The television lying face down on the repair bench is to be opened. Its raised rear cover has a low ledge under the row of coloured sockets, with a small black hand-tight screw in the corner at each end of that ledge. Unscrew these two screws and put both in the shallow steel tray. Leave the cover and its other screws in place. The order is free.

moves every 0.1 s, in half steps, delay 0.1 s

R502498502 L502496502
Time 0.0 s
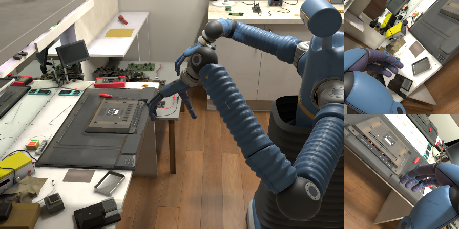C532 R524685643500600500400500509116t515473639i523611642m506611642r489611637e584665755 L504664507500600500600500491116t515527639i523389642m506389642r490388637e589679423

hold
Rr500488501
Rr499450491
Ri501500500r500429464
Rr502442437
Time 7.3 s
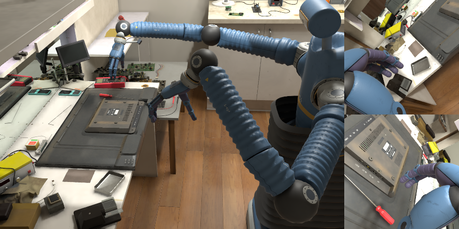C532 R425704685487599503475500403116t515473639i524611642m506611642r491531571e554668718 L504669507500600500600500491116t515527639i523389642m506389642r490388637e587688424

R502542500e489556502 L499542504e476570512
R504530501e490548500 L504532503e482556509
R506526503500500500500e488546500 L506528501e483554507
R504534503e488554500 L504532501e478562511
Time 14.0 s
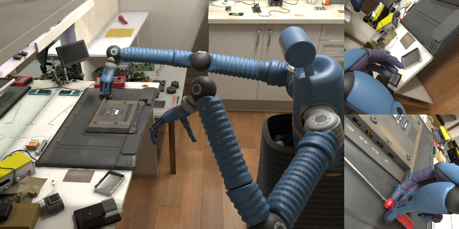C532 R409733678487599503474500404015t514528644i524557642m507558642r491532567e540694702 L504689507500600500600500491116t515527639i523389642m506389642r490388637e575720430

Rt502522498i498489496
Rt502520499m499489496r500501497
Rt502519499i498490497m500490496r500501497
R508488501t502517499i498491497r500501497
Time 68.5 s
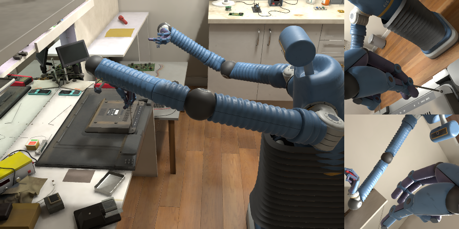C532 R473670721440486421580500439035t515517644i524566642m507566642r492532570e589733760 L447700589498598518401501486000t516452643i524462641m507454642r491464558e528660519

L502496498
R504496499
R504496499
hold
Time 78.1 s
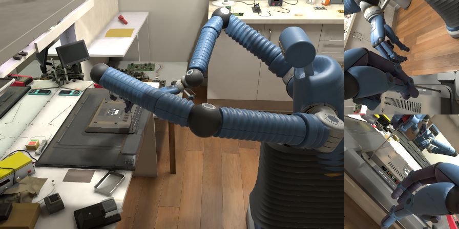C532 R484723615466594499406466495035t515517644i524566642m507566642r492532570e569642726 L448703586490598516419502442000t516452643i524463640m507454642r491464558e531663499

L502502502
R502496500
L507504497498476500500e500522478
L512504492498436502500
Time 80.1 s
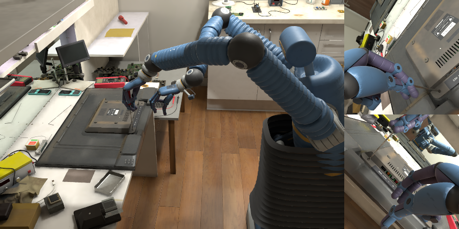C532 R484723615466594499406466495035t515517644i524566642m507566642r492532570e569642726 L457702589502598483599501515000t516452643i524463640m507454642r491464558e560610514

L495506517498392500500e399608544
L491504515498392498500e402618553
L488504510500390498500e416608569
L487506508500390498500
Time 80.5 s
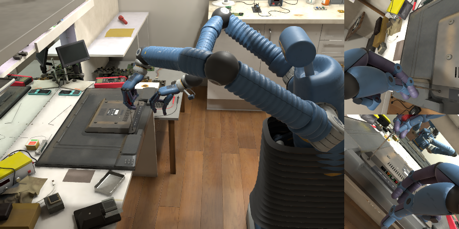C532 R484723615466594499406466496035t515517644i524566642m507566642r492532570e569642726 L456702593513598489561501579000t516452643i524463640m507454642r491464558e543630523

L487506506498394498500
L486506502498400498500e466558592
L486508500500412498500e490526600
L492506499500440498500e500508583
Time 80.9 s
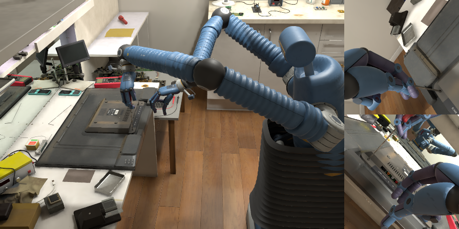C532 R484723615466594499406466495035t515517644i524566642m507566642r492532570e569642726 L452702594519598500495501600000t516452643i524463640m507454642r491464558e538637540

L498506500500468500500t502472491e500508551
hold
hold
hold
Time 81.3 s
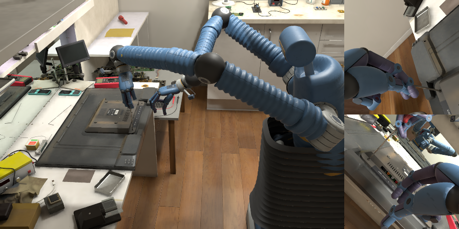C532 R484723615466594499406466495035t515517644i524566642m507566642r492532570e569641726 L452702594518598502481501598000t516451643i524463640m507454643r491464558e539636545

hold
L502500498
L502492498e499506516
L502486498e501502520
L504482499502506500500e500502512
L510484500502538500500e501494480
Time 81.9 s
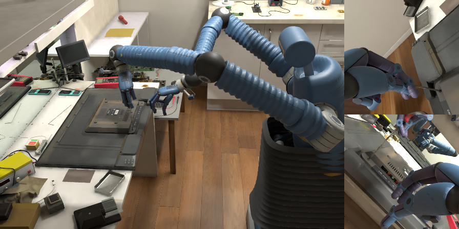C532 R484723615466594499406466495035t515517644i524566642m507566642r492532570e569641726 L452701594519598503481501598000t517451643i524463640m507454643r491464558e540634546

L516494499500574500500e508482451
L521496497500596502500e507480424
L521496493500600502500e507484412
L518498491502598500500e501502397
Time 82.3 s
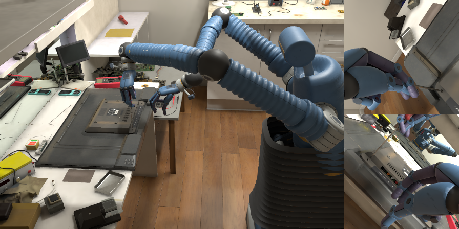C532 R484723615466594499406465495035t515517644i524566642m507566642r492532570e569641726 L455700594517598493534501594000t517451643i524463640m507454643r491464558e543628531

L516498488502598500500
L514498486502598500500
L513496484502598500500e514508393
L511496482502598500500e514518391
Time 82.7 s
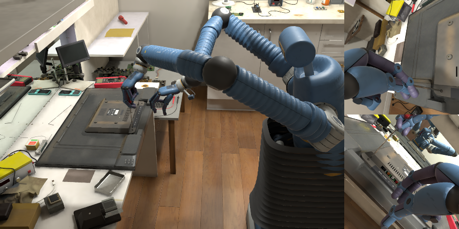C532 R484723615466594499406466495035t515517644i524566642m507566642r492532570e569641726 L457700591509598483587501549000t517451643i524463640m507454643r491464558e546628508

L507498481502598500500e510534388
L503500480502598500500e506552390
L499500480502596498500e503562395
L497498479502594498500e497574406
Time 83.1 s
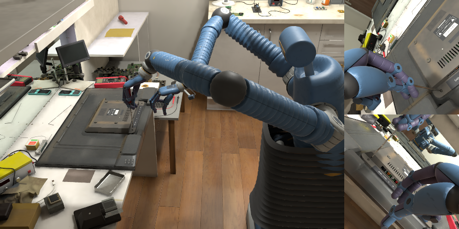C532 R484723615466594499406466495035t515517644i524566642m507566642r492532570e569642726 L457700588495598481598501480000t517451643i524463640m507454643r491464558e550635485

L495496483502592498500e493578422
L492500485502588498500e486584441
L488500486502584498500e479588458
L488500490502582498500e472592473
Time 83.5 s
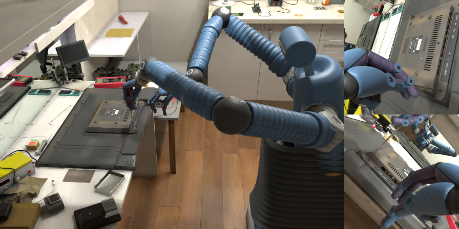C532 R484723615466594499406466495035t515517644i524566642m507566642r492532570e569642726 L456700585485598487566500425000t517451643i524463640m507454643r491464558e548650472

L487500492502580498500e465592492
L487498494502582498500e460586512
L486502498500586498500t501474491m498521488e454584531
L484498501500592498500e446574556
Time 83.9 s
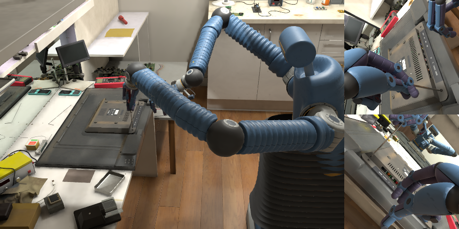C532 R484723615466594499406466495035t515517644i524566642m507566642r492532570e569641726 L453700583481598498513501401000t517451643i524463640m507454643r491464558e542666471

L485500504500596498500e445562576
L485498506500598498500e445542596
L486498510498600498500e446528619
L488496514498600498500e451510634
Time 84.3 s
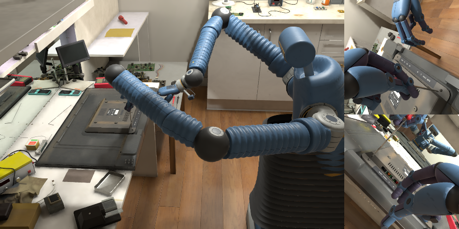C532 R484723615466594499406466495035t515517644i524566642m507566642r492532570e569641726 L449700584484598511447501415000t516451643i524463640m505455642r491464558e532675488

L491500517498600498500e460500641
L493498517498594500500e466494642
L498494512498564500500
hold
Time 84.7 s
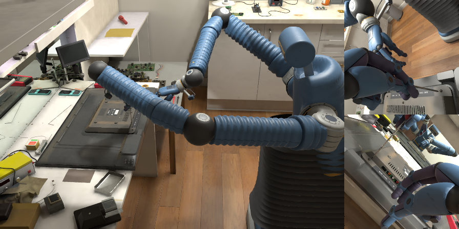C532 R484723615466594499406466495035t515517644i524566642m507566642r492532570e569641726 L447701588494598520406501467000t516451643i524463640m505455642r491464558e526674510

hold
R503498496 L502498498496500499500
hold
R502496500 L502496500
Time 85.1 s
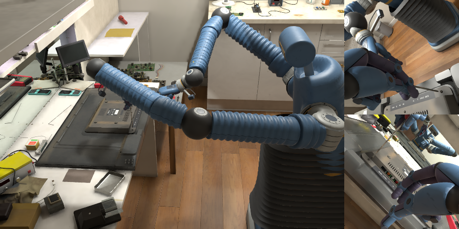C532 R485723615466594499406466496035t515517644i524566642m507566642r492532570e569641726 L447700588496598518404501473000t516451643i524463640m505455642r491464558e525674512

hold
hold
Lt501474491i494509495
L502498498
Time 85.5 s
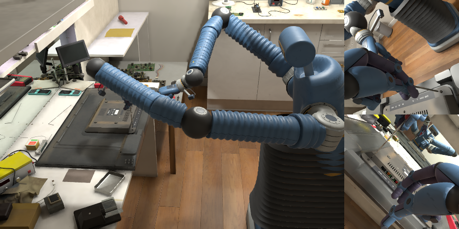C532 R485723615466594499406466495035t515517644i524566642m507566642r492532570e569641726 L447700588496598518404501472000t516451643i524463640m505455642r491464558e525673512

L503502496
L503504496
L503504496
L502502498
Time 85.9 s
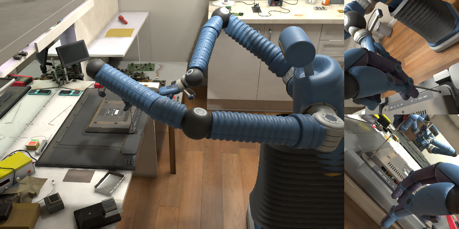C532 R484723615466594499406466495035t515517644i524566642m507566642r492532570e569641726 L447702588496598518404501472000t516451643i524463640m505455642r491464558e525674511

L502502498
L502500498500494500500
L505500497500484500500
L505500495502472500500
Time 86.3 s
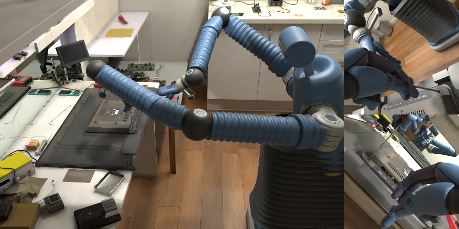C532 R484723615466594499406466495035t515517644i524566642m507566642r492532570e569641726 L447702587495598517405501467000t516451643i524463640m505455642r491464558e526675509

R500498498 L507500493502460500500e508506455
L510502491500452500500
L512502492500446500500t500474491
R502496500 L509502493500454500500
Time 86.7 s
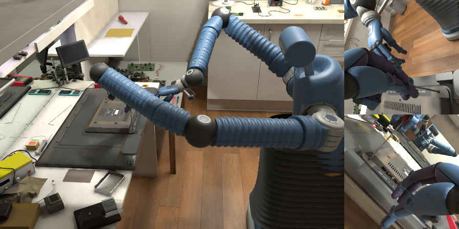C532 R484723615466594499406466495035t515517644i524566642m507566642r492532570e569641726 L448702586490598515421501439000t515451643i524464640m505455642r491464558e529675497

L505502497502474500500
hold
L502502502500498500500
hold
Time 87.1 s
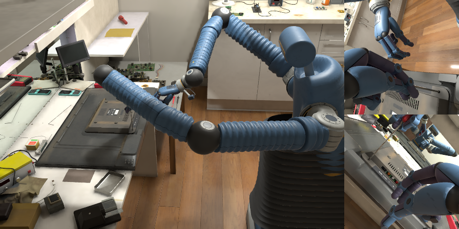C532 R484723615466594499406466495035t515517644i524566642m507566642r492532570e569642726 L449702585488598515428502431000t515452643i524464640m505455642r491464558e530676492

L502502500498494500500e499502504
L509502497498462500500e511494467
L513504496496422499500e530484428
L519504493498398500500e544476408
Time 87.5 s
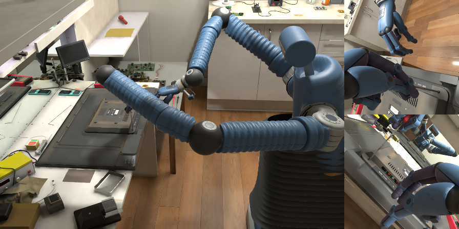C532 R484723615466594499406466495035t515517644i524566642m507566642r492532570e569641726 L450702585486599509449501414000t515451643i524464640m505455642r491464558e534673484

R502498500 L521504495500392500500e548462417
L520504499500400500500e547448439
L520504503500408500500e540438464
L517504507500412500500e535430486
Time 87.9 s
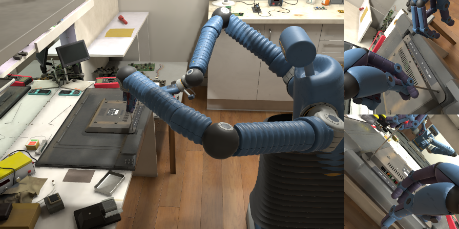C532 R485724615466594499406466495035t515517644i524566642m507566642r492532570e569642726 L453702584484599498518501402000t515451643i524464640m505455642r491464558e544662471

R502492502 L517504509498416500500e531416507
L516504511498418500500e526410529
R502498502 L514504514498416502500
L510504514498416500500
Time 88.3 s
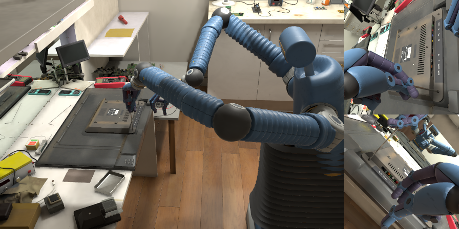C532 R484723615466594499406466495035t515517644i524566642m507566642r492532570e569642726 L456702585488599490570501429000t515451643i524464640m505455642r491464558e551643474

L510504516496414499500
L507504517496404499500e482460586
R502496500 L505504519496396499500e474466605
L501506520498392500500e473466623
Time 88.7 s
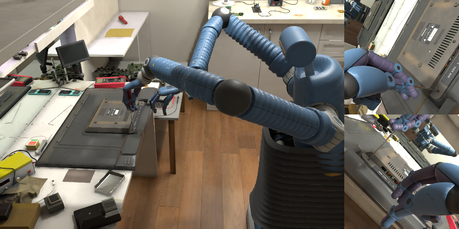C532 R484723615466594499406466495035t515517644i524566642m507566642r492532570e569642726 L458702588498599484599500487000t515451643i524464640m505455642r491464558e550632489

L497504520498392500500e475470636
L495504517496390497500e471488639
L491504515496390497500t499474491e467506636
L488506514496392497500e464524630
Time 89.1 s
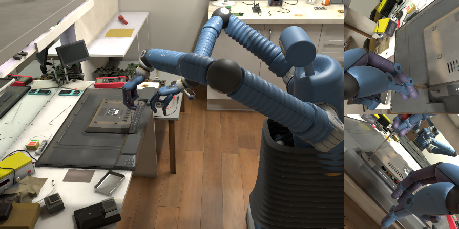C532 R484723615466594499406466495035t515517644i524566642m507566642r492532570e569642726 L457702592510599487580500560000t515451642i524464640m505455642r491464558e546627514

L486506510498392498500e464538620
L485506506498392498500e462552609
L485506504498394498500e460564595
L486506500498402498500e467558586
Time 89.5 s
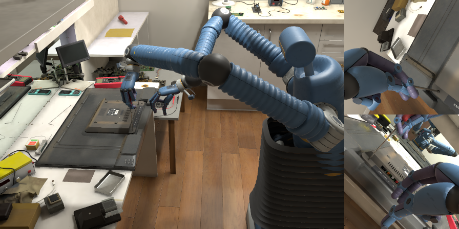C532 R484723615466594499406466496035t515517644i524566642m507566642r492532570e569642726 L453702594516599498517500599000t515452642i524464640m505455642r491464558e540634535

L487506496498410498500e487536593
L493506495500432498500e500514587
L498506498500460498500e501510565
L500504498500484498500
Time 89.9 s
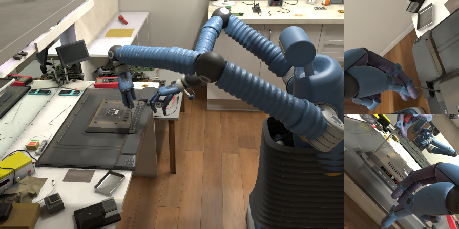C532 R485723615466594499406466496035t515517644i524566642m507566642r492532570e569642726 L451702594516599505469500595000t515452642i524464640m505455642r491464558e540635549

hold
hold
hold
L504498501e495514515
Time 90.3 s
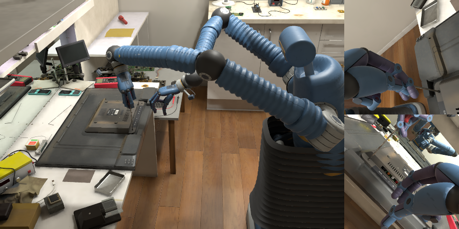C532 R484723615466594499406466495035t515517644i524566642m507566642r492532570e569641726 L451702594516599505468500595000t515452642i524464640m505455642r491464558e540635550

L504492501e499510520
L504486499e499508520
L505480497500506500500
L511486498500538500500e494502475
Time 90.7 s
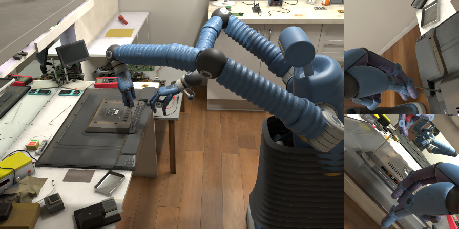C532 R484723615466594499406466495035t515517644i524566642m507566642r492532570e569642726 L451700594517599505469500595000t515452642i524464640m505455642r491464558e541633552

L516494501500574500500e487504431
L518498499502594500500e497490418
L520498499502598500500e502488415
L521496497500598500500e507488410
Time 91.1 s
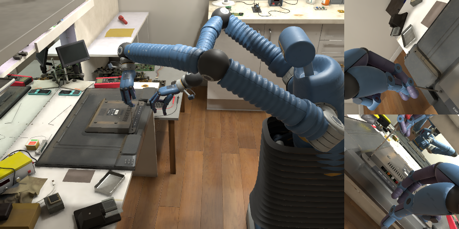C532 R484723615466594499406466495035t515517644i524566642m507566642r492532570e569642726 L454700594517598495529500596000t515452642i524464640m505455642r491464558e543629535

L519496493502598500500e498508392
L518498489502598500500e501516387
L515500484502598500500e507516388
L511500482502598500500e512516391
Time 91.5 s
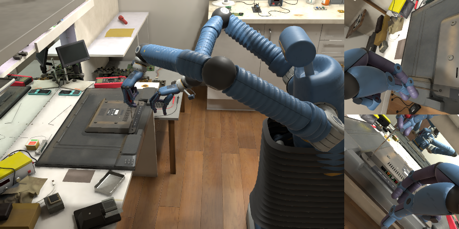C532 R484723615466594499406466495035t515517644i524566642m507566642r492532570e569642726 L457700592510598485584500554000t515452642i524464640m505455642r491464558e545629512

L511496482502598500500e513526387
L510498479502598500500t498474491e510538388
L504500478502598500500e506554391
L499498480502598498500e503566399
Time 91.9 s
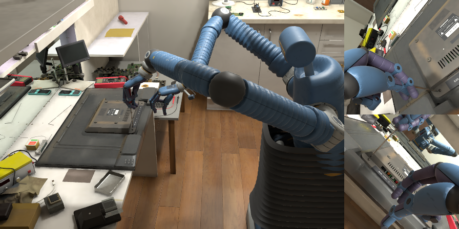C532 R484723615466594499406465495035t515517644i524566642m507566642r492532570e569641726 L458700588497598482599500486000t515452642i524464640m505455642r491464558e549634489

L497500481502598498500e497578410
L493500483504592499500e492582426
L490500484504586499500e485584447
L490500486502582498500e477586466
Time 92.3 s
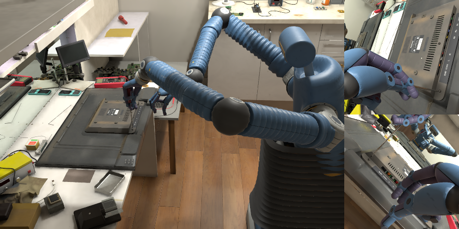C532 R484723615465594499406465495035t515517644i524566642m507566642r492532570e569642726 L456700585487598488569500427000t515452642i524464640m505455642r491464558e549648473

L488502490502582498500e468590485
R502496502 L485500491502582498500e463586502
L487500494500586498500e458584519
L487500496500588498500e453578539
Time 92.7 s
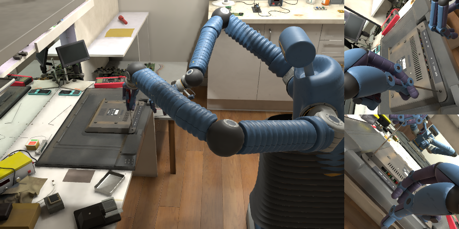C532 R484723615466594499406466495035t515517644i524566642m507566642r492532570e569642726 L453700583482598497516500401000t515452642i524464640m505455642r491464558e543665470

L484498501500594498500e446566566
L485500506500598498500e445552586
L484500510500600498500e446540605
L486496510498598498500e447526623
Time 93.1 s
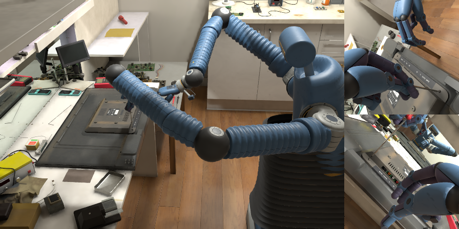C532 R484723615466594499406466495035t515517644i524566642m507566642r492532570e569642726 L449700584485598510450501414000t515452642i524464640m505455642r491464558e533675484

L488498514498598500500e453506636
L491496515498594500500e463492638
L498496512498560500500e478492596
hold
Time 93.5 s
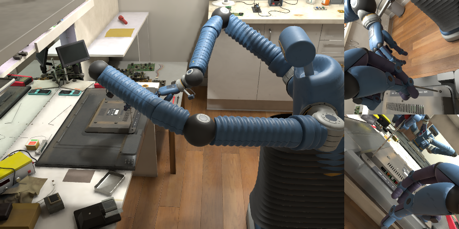C532 R484723615466594499406466495035t515517644i524566642m507566642r492532570e569641726 L448700587493598517409501458000t515452642i524464640m505455642r491464558e527674505

L500496498496504499500
R501494496
R502496498
Lt497474492
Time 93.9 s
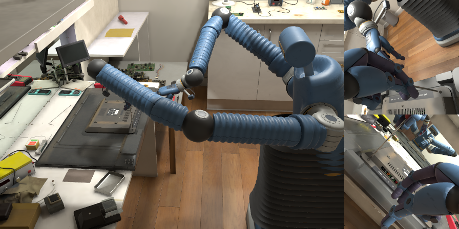C532 R484723615466594499406466496035t515517644i524566642m507566642r492532570e569642726 L447700587494599516409501459000t515452642i524464640m505455642r491464558e526674507

L504498501
hold
hold
L502500498
L502504498
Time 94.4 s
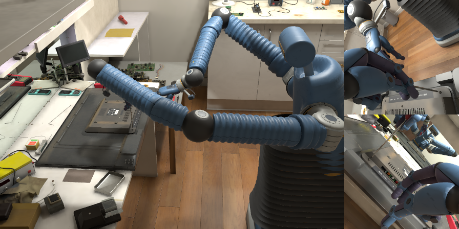C532 R484723615466594499406466495035t515517644i524566642m507566642r492532570e569642726 L448700587494599516409501459000t515450643i523464639m505454642r491464558e526674507

L502506498
L502504498
hold
L502500500500498500500
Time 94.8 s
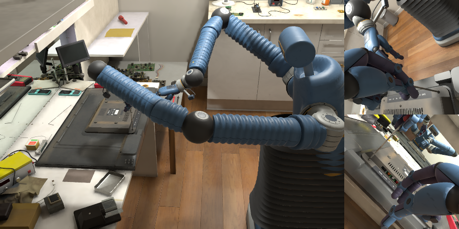C532 R484723615466594499406466495035t515517644i524566642m507566642r492532570e569642726 L448702587494599516409501459000t515450643i523464639m505454642r491464558e526675506

L504500499500488500500
L505502497500476500500
L507502493500464500500
L507502493500456500500e512508451
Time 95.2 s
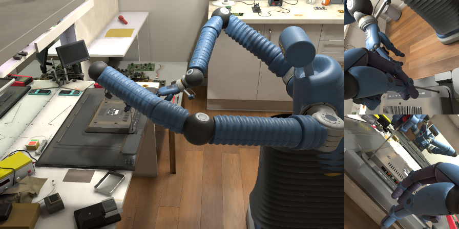C532 R485723615466594499406466495035t515517644i524566642m507566642r492532570e569642726 L448702586492599515414501449000t515450643i523464639m505454642r491464558e528675501

L509504493502448500500e516504440
L509504493502448500500e518504440
L509504495500464500500e512506462
hold
